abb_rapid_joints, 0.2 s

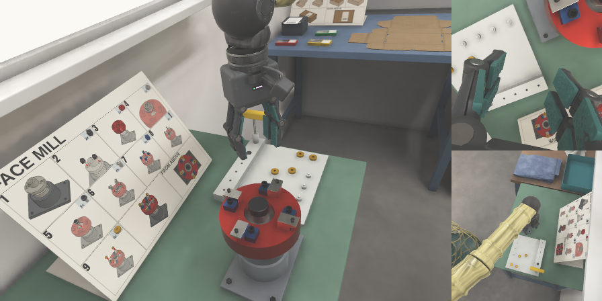R joints 117 23 65 92 -65 -76 -67, 772 8 201, 0 0 -100, 78 63 0, 59. Torso joints 570. Base. Camera 658 434 522, 30 -73 -61, -95 -28 -14
MoveAbsJ [117.1,22.5,65.3,92.3,-65.0,-76.4,-67.5], vmax, fine, tool0;
g_MoveTo 58.5;
Set_torso [570.0];
Set_base [0.0,0.0,0.0];

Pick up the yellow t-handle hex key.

MoveAbsJ [118.0,26.2,62.4,92.7,-65.2,-76.1,-59.1], vmax, fine, tool0;
g_MoveTo 63.7;
Set_torso [569.0];
